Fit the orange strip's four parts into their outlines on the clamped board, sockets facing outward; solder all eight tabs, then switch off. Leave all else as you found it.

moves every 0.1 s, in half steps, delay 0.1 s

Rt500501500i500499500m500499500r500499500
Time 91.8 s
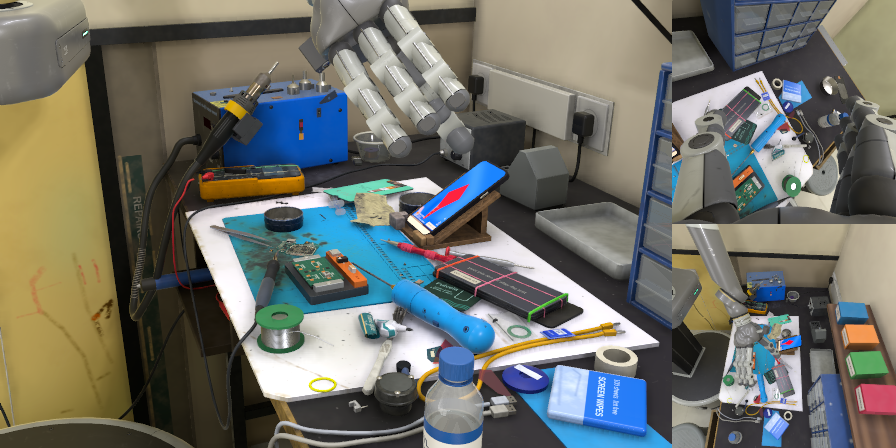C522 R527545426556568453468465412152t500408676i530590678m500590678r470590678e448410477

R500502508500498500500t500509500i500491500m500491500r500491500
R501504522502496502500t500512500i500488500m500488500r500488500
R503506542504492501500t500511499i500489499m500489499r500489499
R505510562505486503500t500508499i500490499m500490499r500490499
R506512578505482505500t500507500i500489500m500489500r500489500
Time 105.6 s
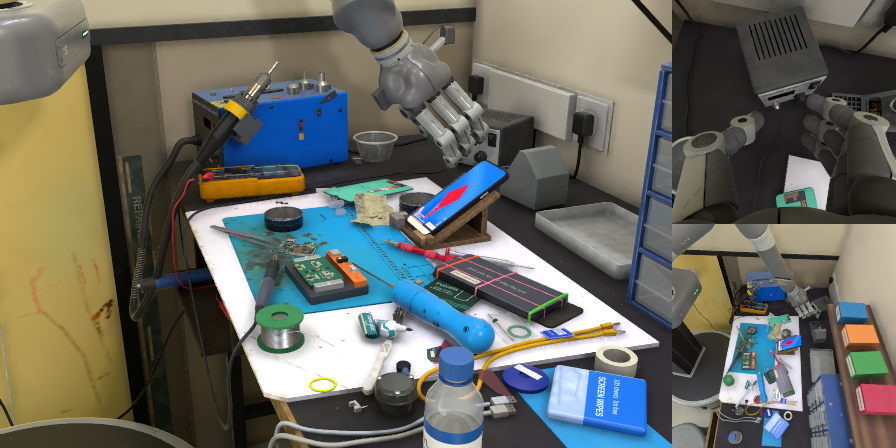C522 R547582546551582527547500412054t500460676i530538678m500537678r470537678e477440491

R508500498
R509500504
R507500507
R506500507
R503500505
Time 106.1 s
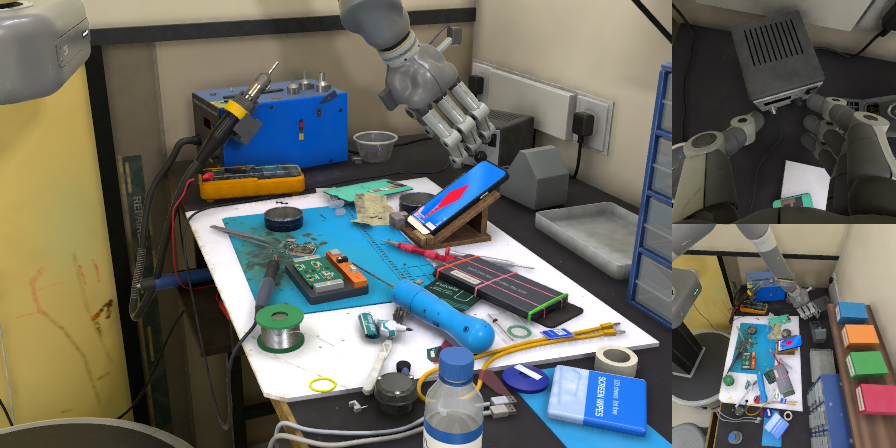C522 R550582546550582527547500412054t500460676i530538678m500537678r470537678e477441491

R503498504
R503498505
R502498508
R497498513
R493498518
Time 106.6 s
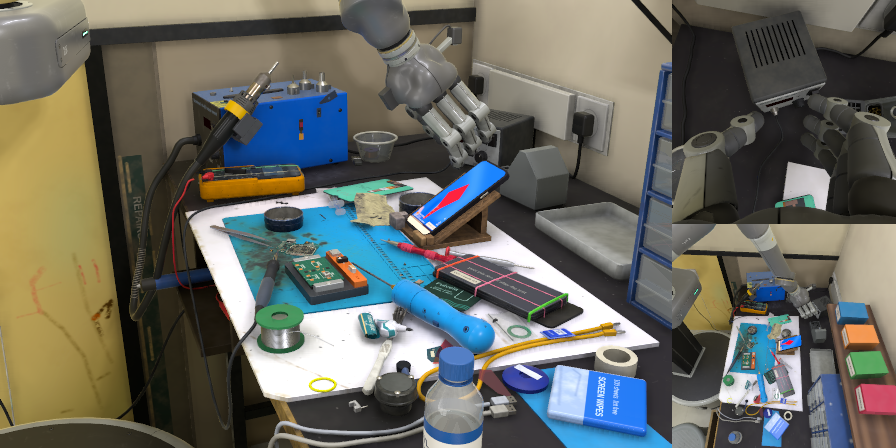C522 R550582547551582526546500411054t500460676i530540678m500537678r470537678e477441493

R490498522i500495499
R491498524i500493499
R495496524i500492499
R499496523i500491499
R499498515i500496500
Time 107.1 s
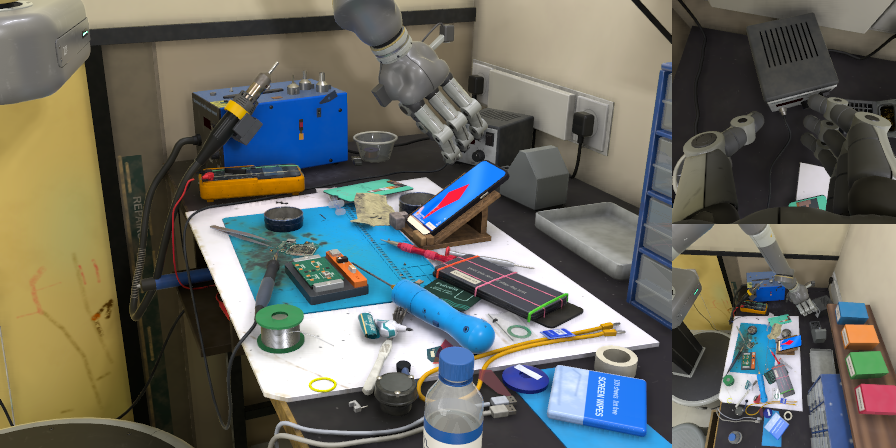C522 R547582552551582526546500411054t500460676i530540678m500537678r470537678e474442497

R502498512
Ri500494499
hold
hold
R505498505i500495500
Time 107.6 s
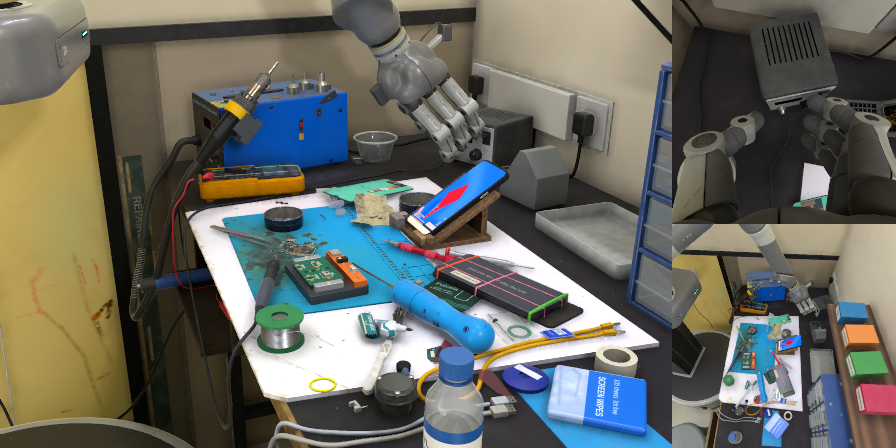C522 R547582553551582526545500411054t500460676i530538678m500537678r470537678e472442499

hold
hold
hold
Ri500498500
hold
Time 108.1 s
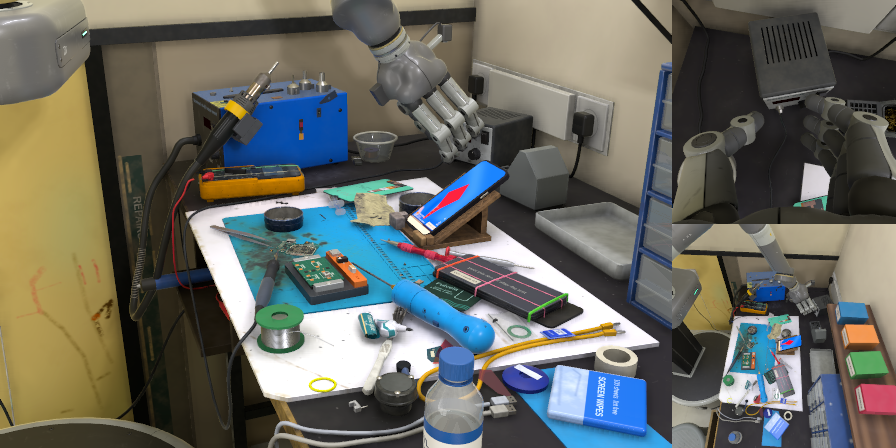C522 R547582553551582526546500411054t500460676i530536678m500537678r470537678e472442499

Ri500499501
R505498503i500500501
R500498500
R495498495i500501500
R489498488i500501500
R487500484i500502500
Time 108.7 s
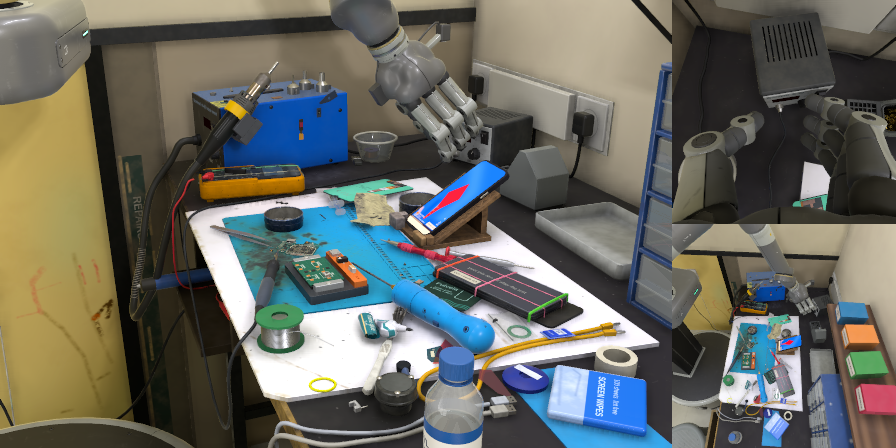C522 R546582553551582526546500411054t500460676i530536678m500537678r470537678e473441498

R491500487
R498502490500500500500
R506502491
R510502490
R509500494
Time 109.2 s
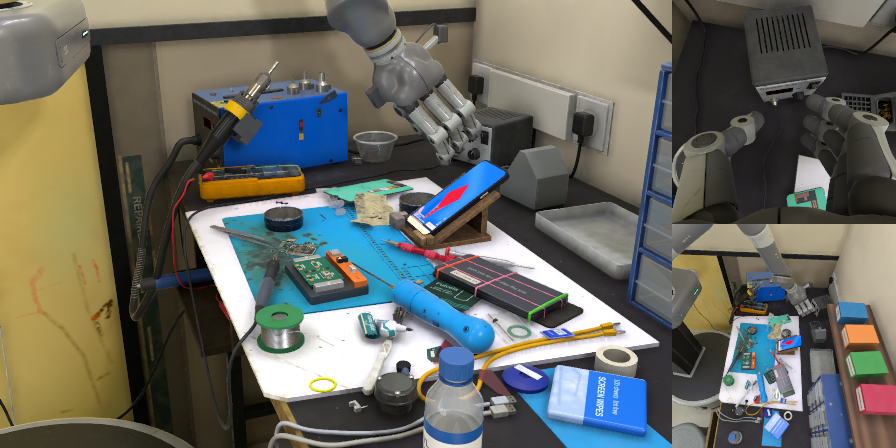C522 R545582549551582527546500411054t500460676i530537678m500537678r470537678e475440495

R506500499
hold
hold
hold
R505498503
R509498506
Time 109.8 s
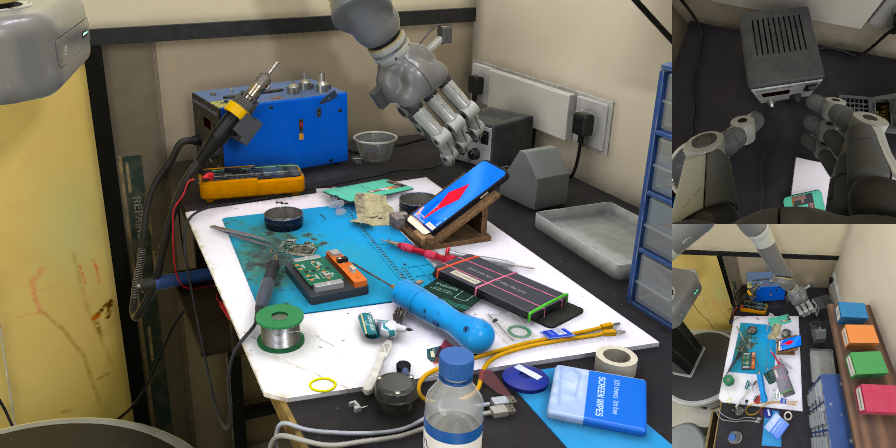C522 R546582549551582527546500411054t500460676i530537678m500537678r470537678e475441494

R509500506
R507500507
R507498507
R509496506
R512496508i500499500
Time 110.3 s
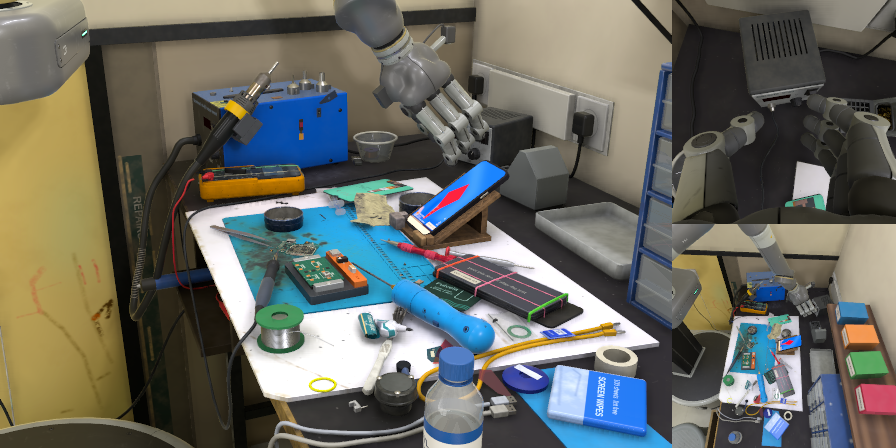C522 R548582550551582526546500411054t500460676i530538678m500537678r470537678e475442496

R514496509
hold
hold
R514494507
hold
Ri500498501
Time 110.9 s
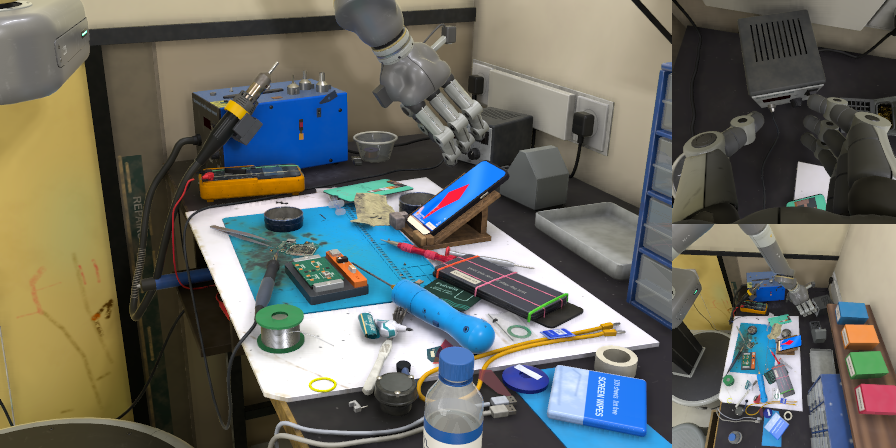C522 R548582550551582526545500410054t500460676i530539678m500537678r470537678e474442497

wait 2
R516494509
R519492512i500498501
R521492514
R523492514
Ri500497501
R523492514
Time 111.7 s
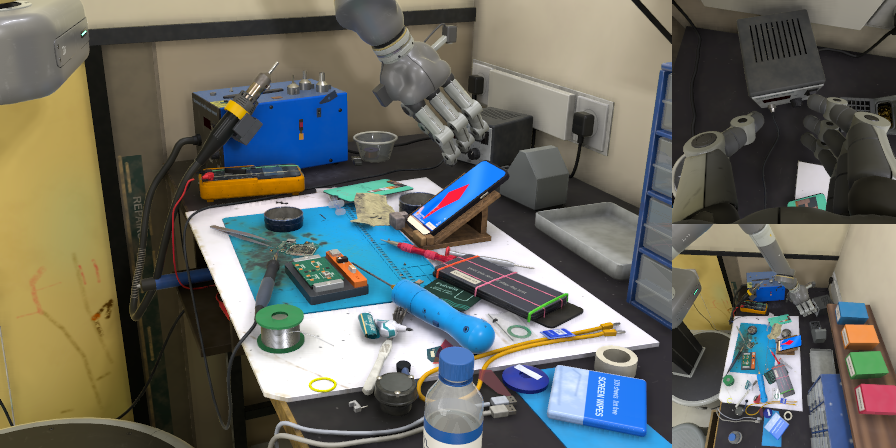C522 R548582550550583525544501410054t500460676i530539678m500537678r470537678e473442499

hold
hold
R526488515
R528486517
R530484516
